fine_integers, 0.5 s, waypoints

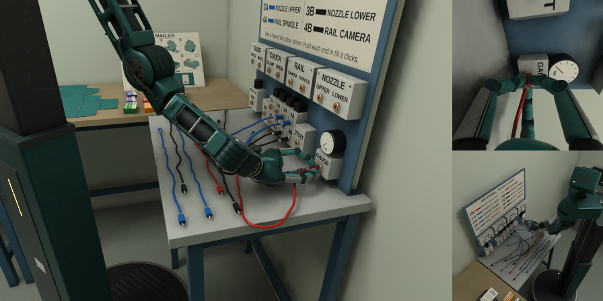R 319 -493 50, 74 -67 -12, -31 -49 81, 8, tips 0 -13 152, 10 6 152, -11 6 152. Base. Camera -360 -697 444, 73 50 -46, 57 -82 2
31935,-49315,5013,18033,2040,10597,765,0,-1267,15204,982,567,15229,-1072,619,15243,0,0,0

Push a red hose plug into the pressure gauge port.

31907,-49291,4964,18045,2038,10596,2906,0,1486,13367,-2257,-1355,12283,2368,-1404,12208,0,0,0
